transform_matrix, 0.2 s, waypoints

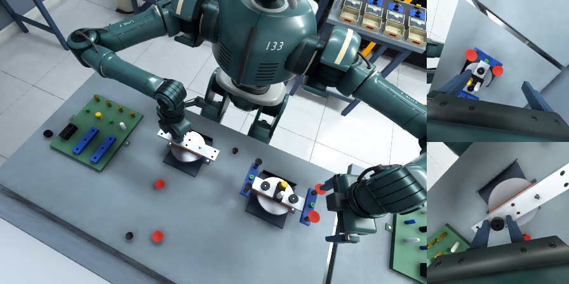R 341 -127 101, 0 -3 -100, 37 93 -3, 36. L 407 346 216, -1 1 -100, 94 33 -1, 110. Base. Camera 629 108 757, -44 -15 -89, -43 90 6
right matrix: -0.927 0.374 0.004 0.341 0.374 0.927 -0.033 -0.127 -0.016 -0.029 -0.999 0.101; gripper: 0.036
left matrix: -0.334 0.942 -0.011 0.407 0.942 0.334 0.006 0.346 0.009 -0.008 -1.000 0.216; gripper: 0.110
base: 0.000 0.000 0.000

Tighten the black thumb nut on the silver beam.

right matrix: -0.997 -0.072 0.010 0.340 -0.072 0.997 -0.030 -0.127 -0.008 -0.030 -1.000 0.101
left matrix: -0.334 0.942 -0.010 0.407 0.942 0.334 0.006 0.346 0.009 -0.008 -1.000 0.216
